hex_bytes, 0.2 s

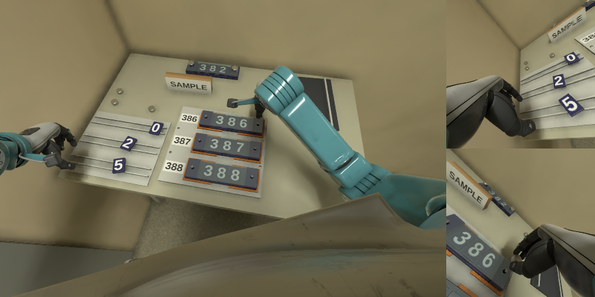R 106 476 384, 0 100 2, 17 -2 98, 14, tips 15 31 124, 22 59 126, 4 61 126. L -381 458 231, 0 100 0, 26 0 -97, 32, tips 15 -14 124, 15 -79 125, 7 -43 74. Base. Camera 556, 0 88 47, 100 0 0

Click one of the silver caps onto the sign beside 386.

7E4769864800800800FFF800800800800800800800800800800800800800800800AA0800800800800800800800800800800800800
